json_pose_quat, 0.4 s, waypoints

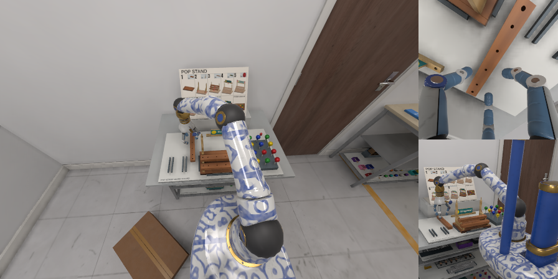R 596 228 71, 1 -7 -100, -1 100 -7, 60, tips 0 -41 147, 31 19 146, -32 19 146. Base. Camera 17 146 738, 64 -4 -77, -7 -100 0
{"arm": {"position": [0.596, 0.228, 0.071], "rotation": [0.004, -0.007, 0.999, -0.034], "gripper": 0.060, "thumb": [0.000, -0.041, 0.147], "index": [0.031, 0.019, 0.146], "middle": [-0.032, 0.019, 0.146]}, "base": [0.000, 0.000, 0.000]}

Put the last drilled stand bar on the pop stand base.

{"arm": {"position": [0.569, 0.229, 0.062], "rotation": [0.002, -0.002, 0.998, -0.056], "thumb": [0.000, -0.039, 0.146], "index": [0.033, 0.019, 0.147], "middle": [-0.033, 0.019, 0.146]}}
